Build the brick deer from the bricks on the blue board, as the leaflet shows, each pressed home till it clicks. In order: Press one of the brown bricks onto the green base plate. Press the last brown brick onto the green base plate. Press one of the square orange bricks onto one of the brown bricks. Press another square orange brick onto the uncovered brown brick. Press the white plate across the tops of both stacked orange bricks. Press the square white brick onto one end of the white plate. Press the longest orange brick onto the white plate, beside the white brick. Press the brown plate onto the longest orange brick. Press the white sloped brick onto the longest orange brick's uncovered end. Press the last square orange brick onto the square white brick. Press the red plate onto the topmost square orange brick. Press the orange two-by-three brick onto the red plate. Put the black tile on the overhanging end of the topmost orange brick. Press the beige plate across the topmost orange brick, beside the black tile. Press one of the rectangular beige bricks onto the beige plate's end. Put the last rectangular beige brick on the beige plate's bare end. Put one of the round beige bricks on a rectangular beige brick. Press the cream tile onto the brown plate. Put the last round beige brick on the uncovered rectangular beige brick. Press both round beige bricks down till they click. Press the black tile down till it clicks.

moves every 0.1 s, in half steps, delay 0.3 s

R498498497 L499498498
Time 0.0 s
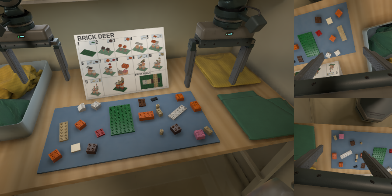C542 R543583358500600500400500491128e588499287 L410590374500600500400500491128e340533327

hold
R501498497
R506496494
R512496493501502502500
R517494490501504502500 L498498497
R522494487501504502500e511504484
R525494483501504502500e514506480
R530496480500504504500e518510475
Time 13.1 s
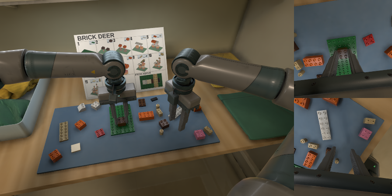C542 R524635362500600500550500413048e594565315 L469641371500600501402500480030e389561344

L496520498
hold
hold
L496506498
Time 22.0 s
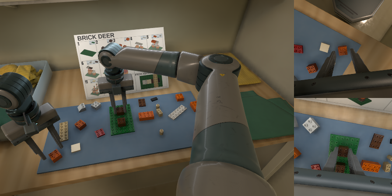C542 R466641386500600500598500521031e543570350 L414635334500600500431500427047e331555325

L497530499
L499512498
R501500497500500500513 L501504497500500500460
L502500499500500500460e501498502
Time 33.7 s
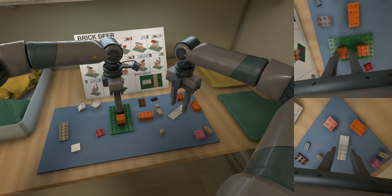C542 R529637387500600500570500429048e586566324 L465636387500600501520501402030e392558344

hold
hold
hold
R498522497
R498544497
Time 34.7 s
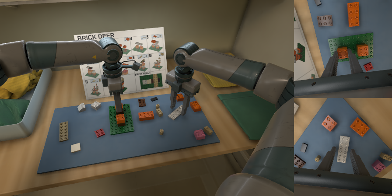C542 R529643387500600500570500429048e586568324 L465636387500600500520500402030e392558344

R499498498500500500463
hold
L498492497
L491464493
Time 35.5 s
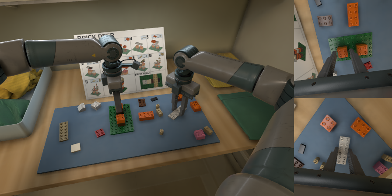C542 R529644387500600500570500429031e586569324 L464632386500600500520500402043e390555343

R380430483499446498500e441470554 L357462436499490498504
R359444482499434498500e424476564 L355476433497490499500
R349458481500428500500e409478570 L355484433497490499500
R345472478500424500500 L358494433497490502500
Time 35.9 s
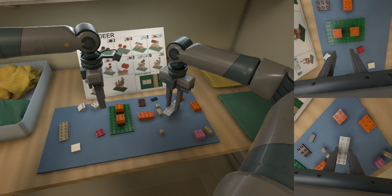C542 R517633386500600501583500444031e580565329 L444621378500600501525501403048e367547340

R345480478500426500500 L366502436497490502500e378500445
R347488477498430501500 L388512446497492502500e400504450
R355498479498438501500 L415518460498494501500e424508459
R383516484499452503500 L451516476
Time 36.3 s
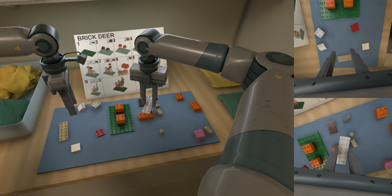C542 R494628383501600500598499479031e569562338 L423620368500600501530501405047e348546333

R418526488501466502500
R456522493
L501498497
R496500498
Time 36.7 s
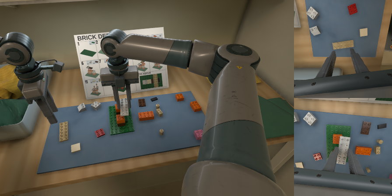C542 R470629380501600499599499515031e550562347 L409622362500600501533500406047e333546325

hold
hold
hold
hold
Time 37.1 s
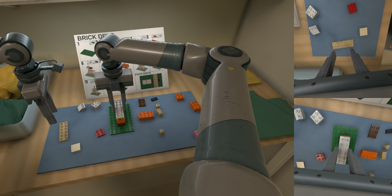C542 R466631379500600500598500520031e546564349 L409622361500600500533500406047e333546325

L501500497
R503500498
hold
L502498499
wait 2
L501498497
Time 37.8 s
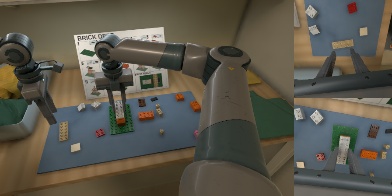C542 R467631379500600500598500520031e546564349 L409623361500600500533500406047e333546325

R500500496
R500504493
R501506495
R502506499
R501502502
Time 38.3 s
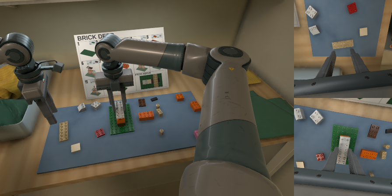C542 R467631379500600500598500520031e546564349 L409623361500600500533500406047e333546325

R499502505
R498502504
R497500499
R499502494
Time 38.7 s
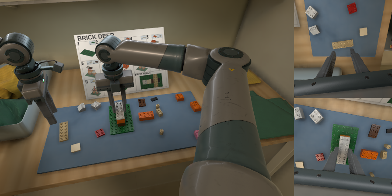C542 R467632379500600500598500520031e546564349 L409623361500600500533500406047e333546325

R499502491
R500504493
R500510496
R501518497
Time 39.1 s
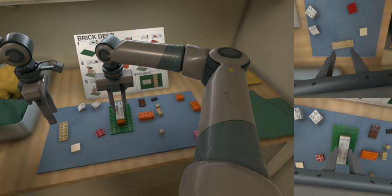C542 R467632379500600500598500520031e546565349 L409623361500600500533500406047e333546325

R501528497
R501530497
R501528497498498501500
R501518497
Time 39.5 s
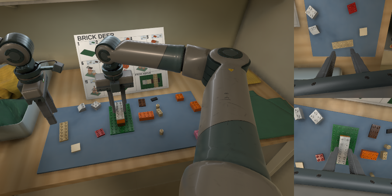C542 R467633379500600500598500520031e546565349 L409622361500600500533500406047e333546325

R501506497
R501498497
hold
hold
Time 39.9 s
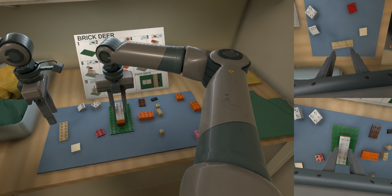C542 R467633379500600501598500520031e546566349 L409622361500600500533500406047e333547325

hold
R501498497500500500513
hold
hold
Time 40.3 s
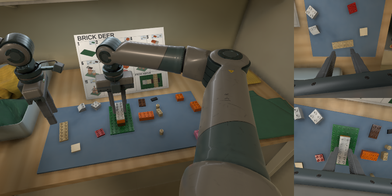C542 R467633379500600500598500520031e546566349 L409623361500600500533500406047e333547325

hold
R496482500500502500500
R489452504500508500500
R466438518500522500500
R434448537500542500500e421466524
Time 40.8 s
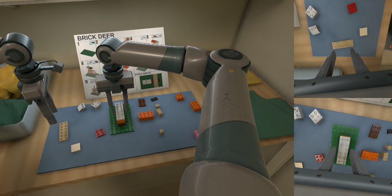C542 R467633379500600500598500520044e546565348 L409623361500600500533500406047e333546325

R408472553500558500500
R396492560500566500500
R400512559500568500504
R407532555502568499500
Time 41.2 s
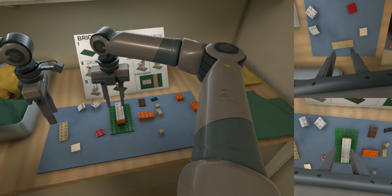C542 R462625382500600500600500508044e541561350 L409622361500600500533500406047e333546325

R424548545502560499500
R447558532503548501500
R471550517503532501500
R491530508
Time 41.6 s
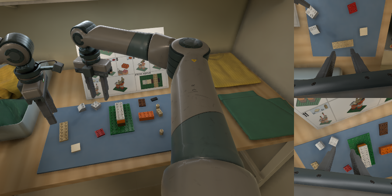C542 R442628394500600499593499464048e515562355 L409623361500600500533500406047e333547325

hold
hold
hold
R501524497
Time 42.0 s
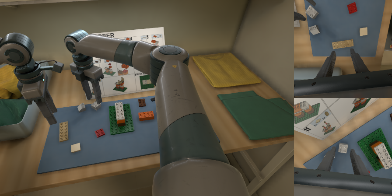C542 R437635397500600499585499448048e511566355 L409623361500600500533500406047e333547325

R501546495
R501548495e496524498
R502530496
hold
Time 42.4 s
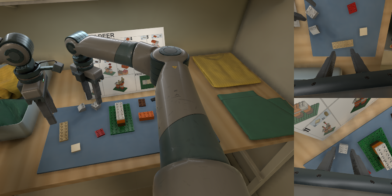C542 R437636397500600500585500447048e511567355 L409623361500600500533500406047e333547325

R502502499500500500460
R502498499500500500460
R501498497500500500463
R501498497
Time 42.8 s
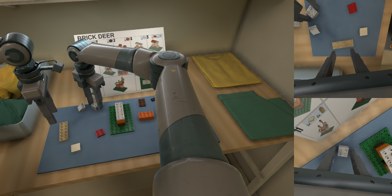C542 R437643397500600500585500447048e511570355 L409623361500600500533500406047e333546325

R502494496500502500500
R509466495500510500500
R521438492500520500500
R542424484500540500500
R563430476500556500500
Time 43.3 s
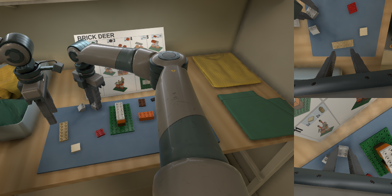C542 R437643397500600500585500447031e511570355 L409623361500600500533500406047e333546325

R577442473500568500500
R584456469500570500500e584478492
R589470466498572501500e587484485
R589480466498568501500
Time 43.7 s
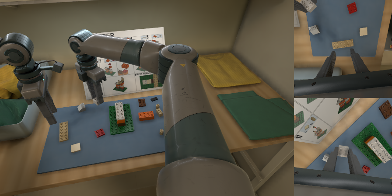C542 R443632395500600500572500431031e518564354 L409623361500600500533500406047e333546325

R576498471497556499500
R557512478497538499500
R532516488499520498500
R515508494
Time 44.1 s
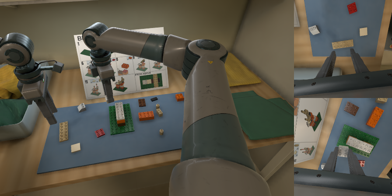C542 R459626389500600501533501405031e538561351 L409623361500600500533500406047e333546325

R505502497500502500500
R501498497
hold
R499498498
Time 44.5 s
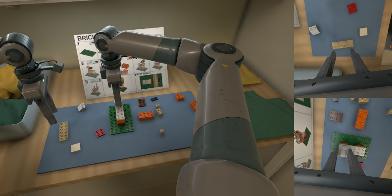C542 R465628387500600500520500402031e542562350 L409623361500600500533500406047e333546325

R496502498
R496508498
R500508496
R505504497
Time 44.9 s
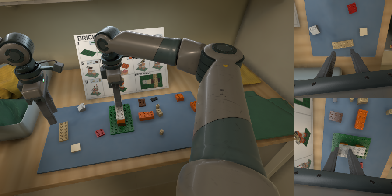C542 R465628387500600500520500402031e542562350 L409623361500600500533500406047e333546325

R508500498
R507502500
R503502501
R498502501
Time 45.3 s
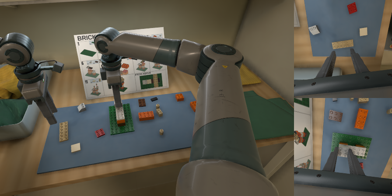C542 R465629387500600500520500402031e542563350 L409623361500600500533500406047e333546325

R495500499
R493502497
R496504498
R499508498
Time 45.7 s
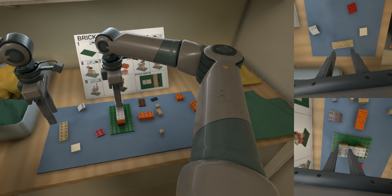C542 R465629387500600500520500402031e542563350 L409623361500600500533500406047e333546325

R501514497
R501520497
hold
hold
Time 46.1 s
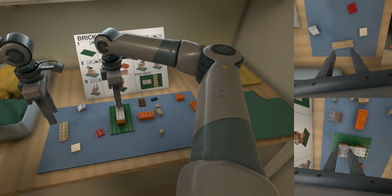C542 R465629387500600500520500402031e542563350 L409623361500600500533500406047e333546325

R499506498
R499500498
hold
hold
hold
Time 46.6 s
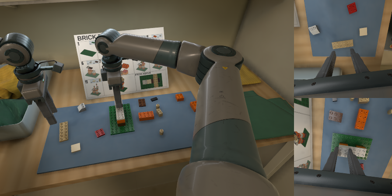C542 R465630387500600500520500402031e542564350 L409623361500600500533500406047e333546325

R499498498500500500513
hold
hold
R501498497
R501492497
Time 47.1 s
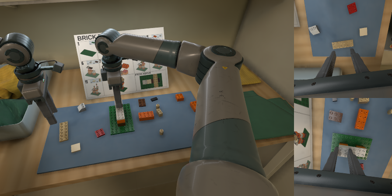C542 R465630387500600500520500402032e542564350 L409623361500600500533500406047e333546325

R501468497
R507442496
R542436489e538466486
R583452479500502500500e572472473
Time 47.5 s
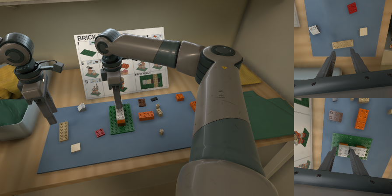C542 R465630387500600500520500402044e542563350 L409623361500600500533500406047e333546325

R614484472500504500500e597492460
R621514472500506500504e602508453
R606546474
R584566480499504498500
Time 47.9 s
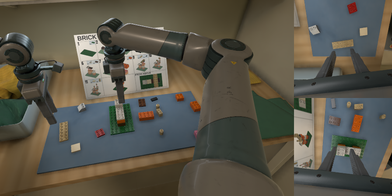C542 R471621386500600500520500402044e548559348 L409623361500600500533500406047e333546325

R553570487
R530562491
R513540495500502500500
R504518495
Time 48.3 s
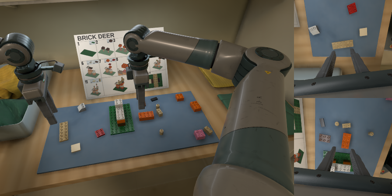C542 R491629381500600501517501401048e566563339 L409623361500600500533500406047e333547325

hold
hold
hold
R501522497
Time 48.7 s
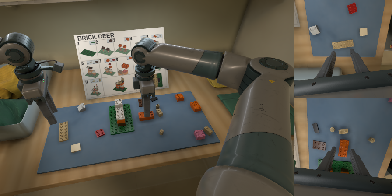C542 R494635381500600500516500401048e568566338 L409623361500600500533500406047e333547325

R501544497500498500500
R501546497
R499530498
hold
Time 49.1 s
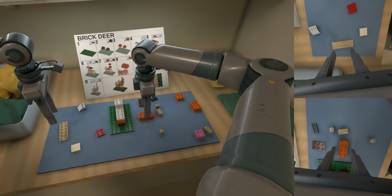C542 R494637381500600500516500401048e568567338 L409623361500600500533500406047e333547325

R499502498500500500460
R499498498500500500460
R499498498500500500460
R501498497500500500490
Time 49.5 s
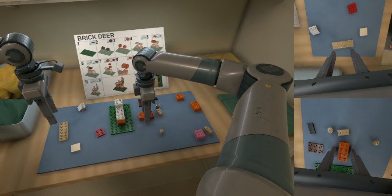C542 R494643381500600500517500401048e568570338 L409623361500600500533500406047e333547325

R499494498500502500490 L502498503
R496470498500512500490 L514494531500496500500
R491442496500526500500 L527494565500492500500
R483430494500544500500 L542504598500488500500
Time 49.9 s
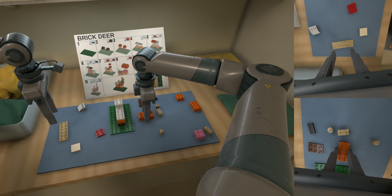C542 R494643381500600500517500401031e568570338 L409623361500600500533500406047e333547325

R474434492500560500500e482464513 L552520618500486500500
R469444491500572500500 L554540622502484499500
R463450489500576500500 L549554613502484499500
R461458489500578500500 L536560588503488501500e583538534
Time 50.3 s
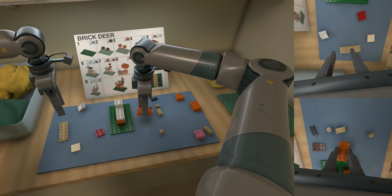C542 R492634380500600500499500400031e567567338 L414623374500600499538500407047e340547329

R455462487500576500500 L525554562503490501500
R452466487500576500500 L512536532
R450472486498576501500 L505518513
R448476487498578501500
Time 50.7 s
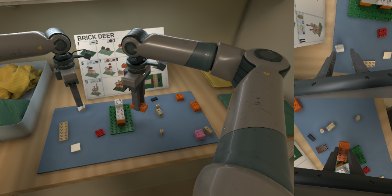C542 R486626379500600500454500411031e563562341 L422632392500600498546499411047e356554337

R445482486500578500500
R440492485500576500500 L499498498502500499500
R439504483500572500500
R455528487500554500500
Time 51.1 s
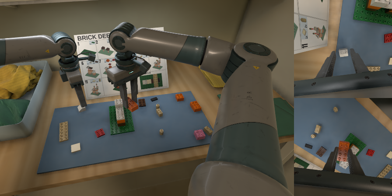C542 R478621377500600500419500441031e557559344 L423635395500600499547500412047e361556339

R474546492500532500500e480520510
R492542495e490518503
Re500512500
hold
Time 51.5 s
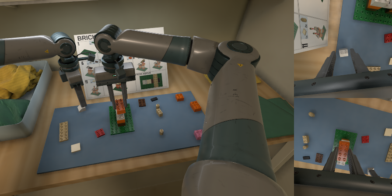C542 R468624374500600500403500477031e549560348 L423635395500600500547500412047e360556339

hold
R499498498
hold
hold
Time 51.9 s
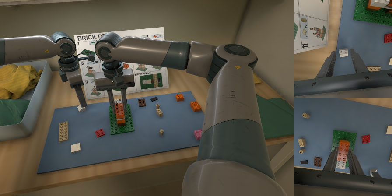C542 R468628374500600500402500480031e549562348 L423635395500600500547500412047e360556339

R499498498
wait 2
R497502499
R498506501
R499506503
R500504504
R499500505
R497500507
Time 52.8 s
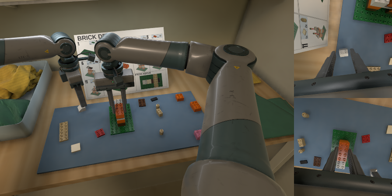C542 R468629375500600500402500480031e548562348 L423635395500600500547500412047e360556339

R497500502
R497500495
R499500491
R501502490
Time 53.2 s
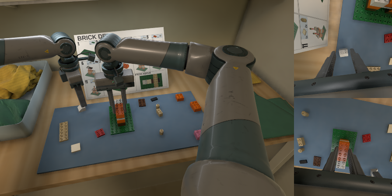C542 R467629376500600500402500480031e548563348 L423635395500600500547500412047e360556339

R501508495
R501514497
R500522500
R500530500
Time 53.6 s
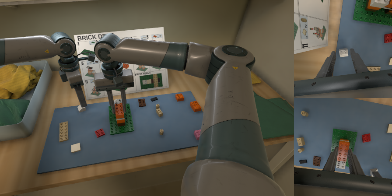C542 R467629375500600500402500480031e548563348 L423635395500600500547500412047e360556339

R502530499
R502522499
R502512499
R502500499 L500500500
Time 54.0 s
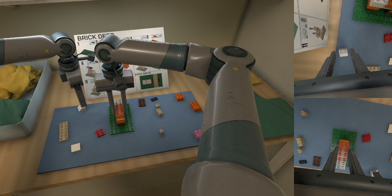C542 R467630375500600500402500480031e548564348 L423635395500600500547500412047e360556339

R502498499
hold
R501498497
hold
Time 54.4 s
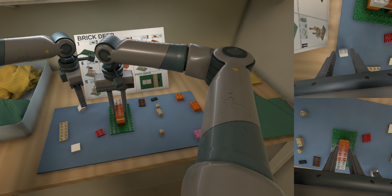C542 R467630375500600500402500480031e548564348 L423636395500600500547500412047e360556339

hold
hold
hold
hold
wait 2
